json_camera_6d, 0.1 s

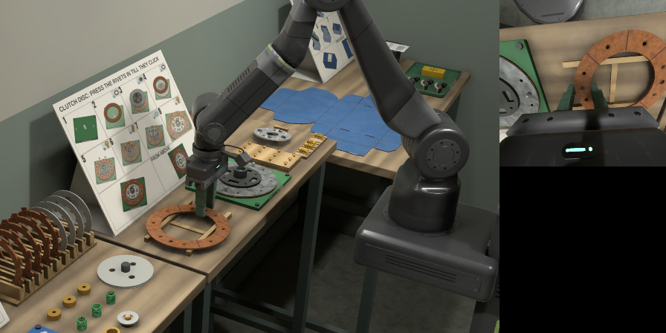R -98 89 1834, -7 89 45, -43 38 -82, 31. Base. Camera 939, 7 -89 -45
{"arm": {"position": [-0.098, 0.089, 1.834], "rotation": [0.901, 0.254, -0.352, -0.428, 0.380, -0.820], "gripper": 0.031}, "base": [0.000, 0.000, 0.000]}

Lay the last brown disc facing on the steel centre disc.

{"arm": {"position": [-0.098, 0.088, 1.833], "rotation": [0.901, 0.255, -0.352, -0.428, 0.379, -0.821], "gripper": 0.000}, "base": [0.000, 0.000, 0.000]}
